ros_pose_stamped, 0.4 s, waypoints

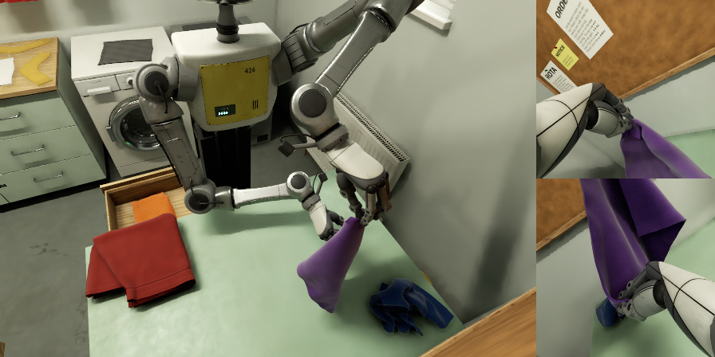R 593 212 960, 53 76 -37, 82 -57 0, 0, tips 17 43 135, 26 53 136, 8 53 136, -11 52 131. L 684 75 1272, 31 14 -94, -87 -37 -34, 0, tips 19 -52 133, 26 -66 137, 6 -65 133, -11 -61 131. Base. Camera 913 -241 1748, -60 28 -75, 38 92 5
right_pose: {position: {x: 0.5932, y: 0.2120, z: 0.9596}, orientation: {x: -0.733, y: -0.383, z: -0.499, w: 0.259}}
right_gripper: {position: 0.0000}
right_thumb: {thumb_x: 0.0172, thumb_y: 0.0429, thumb_z: 0.1348}
right_index: {index_x: 0.0260, index_y: 0.0534, index_z: 0.1355}
right_middle: {middle_x: 0.0078, middle_y: 0.0535, middle_z: 0.1363}
right_ring: {ring_x: -0.0114, ring_y: 0.0515, ring_z: 0.1313}
left_pose: {position: {x: 0.6836, y: 0.0746, z: 1.2723}, orientation: {x: -0.823, y: 0.542, z: -0.092, w: 0.143}}
left_gripper: {position: 0.0000}
left_thumb: {thumb_x: 0.0189, thumb_y: -0.0523, thumb_z: 0.1332}
left_index: {index_x: 0.0257, index_y: -0.0657, index_z: 0.1367}
left_middle: {middle_x: 0.0065, middle_y: -0.0647, middle_z: 0.1325}
left_ring: {ring_x: -0.0111, ring_y: -0.0606, ring_z: 0.1310}
base: {forward: 0.0000, left: 0.0000, turn_left: 0.000}

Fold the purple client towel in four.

right_pose: {position: {x: 0.5699, y: 0.2179, z: 0.9773}, orientation: {x: -0.726, y: -0.409, z: -0.482, w: 0.270}}
right_gripper: {position: 0.0003}
right_thumb: {thumb_x: 0.0238, thumb_y: 0.0865, thumb_z: 0.1099}
right_index: {index_x: 0.0178, index_y: 0.0289, index_z: 0.1230}
right_middle: {middle_x: 0.0047, middle_y: 0.0382, middle_z: 0.1277}
left_pose: {position: {x: 0.6920, y: 0.0789, z: 1.2735}, orientation: {x: -0.819, y: 0.547, z: -0.095, w: 0.143}}
left_thumb: {thumb_x: 0.0236, thumb_y: -0.0888, thumb_z: 0.1094}
left_index: {index_x: 0.0207, index_y: -0.0355, index_z: 0.1228}
left_middle: {middle_x: 0.0063, middle_y: -0.0596, middle_z: 0.1303}
left_ring: {ring_x: -0.0111, ring_y: -0.0612, ring_z: 0.1310}
base: {forward: 0.0004, left: 0.0001, turn_left: 0.000}
